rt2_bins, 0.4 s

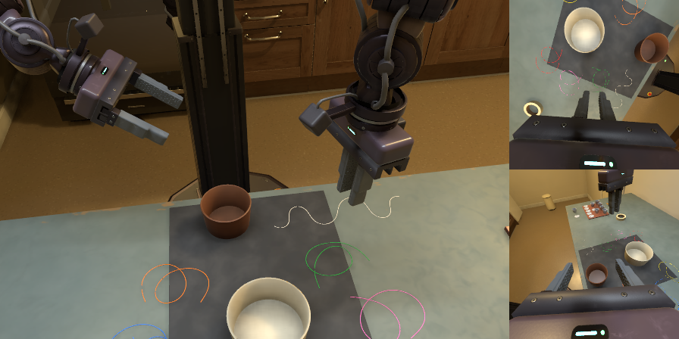R 418 -153 237, 32 78 -53, 93 -38 0, 80. L 608 68 203, 1 -9 -100, -98 -18 0, 18. Camera 998 -162 664, -70 17 -69, 26 96 -3

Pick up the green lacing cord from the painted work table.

0 128 129 128 128 128 128 70 128 128 104 128 128 128 214
